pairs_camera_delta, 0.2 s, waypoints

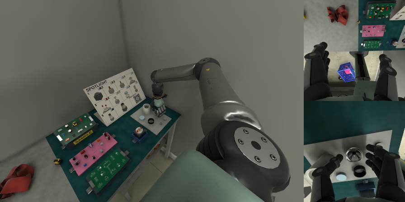R 41 85 873, 2 77 64, 71 44 -55, 58, tips 0 -39 145, 23 37 147, 0 37 146, -23 37 147. L -482 29 234, 0 76 65, 72 -45 53, 126, tips 0 76 145, 23 -74 147, 0 -74 147, -23 -74 147. Base. Head -44 41. Camera 678, 0 -76 -66

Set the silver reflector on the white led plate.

R: position x=+0 y=+2 z=+1 rotation rx=-0.4 ry=+0.0 rz=+0.1 grip=-11 thumb thumb_x=+0 thumb_y=+6 thumb_z=+0 index index_x=+0 index_y=-6 index_z=+0 middle middle_x=+0 middle_y=-5 middle_z=+0 ring ring_x=+0 ring_y=-6 ring_z=+0 | L: position x=-1 y=+0 z=+0 rotation rx=+0.1 ry=+0.0 rz=+0.0 | base forward=+1 left=+1 turn_left=+0.0
